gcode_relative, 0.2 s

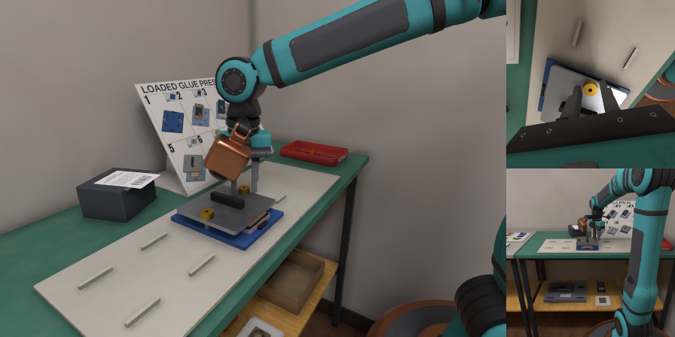R 587 66 59, 1 0 -100, -89 -46 -1, 33. Camera 321 574 321, 40 -84 -36, -90 -43 -1

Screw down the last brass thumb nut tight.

G91 G1 X0.0 Y0.0 Z0.0 A0.0 B-0.1 C23.4 S33.1
